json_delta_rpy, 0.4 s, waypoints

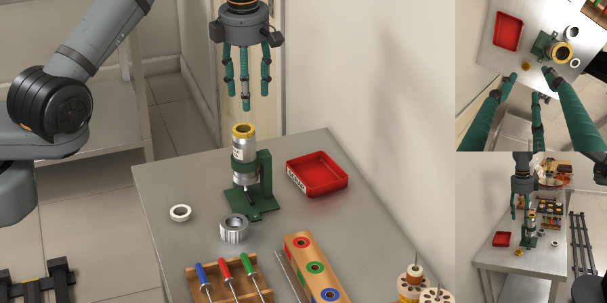R 608 212 217, 1 0 -100, -35 -94 -1, 65. Camera 230 -1125 1031, 20 80 -57, 96 -27 -5

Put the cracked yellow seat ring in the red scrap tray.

{"arm": {"position": {"x": -31.2, "y": -75.0, "z": 7.4}, "rotation": {"roll": -0.2, "pitch": 0.5, "yaw": -0.4}}}
